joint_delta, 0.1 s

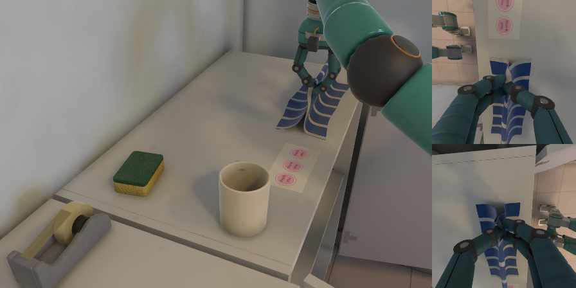R joints -13 132 69 81 -62 100 30, 530 -339 925, 5 4 -100, -100 1 -5, 0, tips 0 -8 145, 12 5 147, -12 4 147. L joints 153 26 -80 57 -66 103 66, 533 -91 926, -2 -1 -100, 100 -2 -2, 0, tips 0 8 145, 12 -5 147, -12 -5 147. Torso joints 228. Camera 379 724 1307, 36 -76 -55, -91 -42 -1

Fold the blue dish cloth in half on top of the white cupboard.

R548463510545513535532500t500512494i500492496m500490495 L524514517543527519546501t500488494i500509496m500510495
